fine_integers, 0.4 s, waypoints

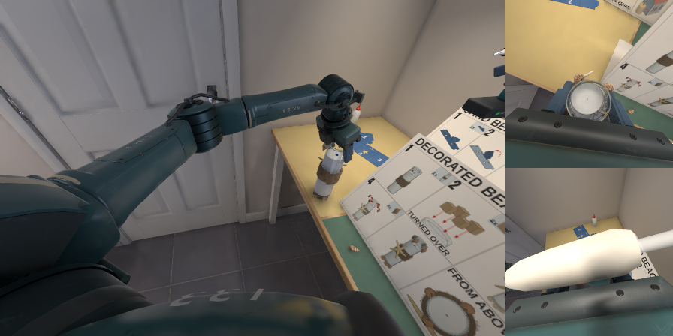R 757 -264 426, 66 45 -61, 59 -80 4, 55. L 635 12 194, 31 -26 -91, -64 -77 0, 58. Base. Camera 105 36 567, 65 32 -69, 44 -90 0
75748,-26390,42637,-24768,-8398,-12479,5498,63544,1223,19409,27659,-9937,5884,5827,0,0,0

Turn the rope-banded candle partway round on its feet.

75599,-26355,42807,-24712,-8475,-12449,5269,63365,1269,19397,27747,-9759,5946,5316,-50,-30,3
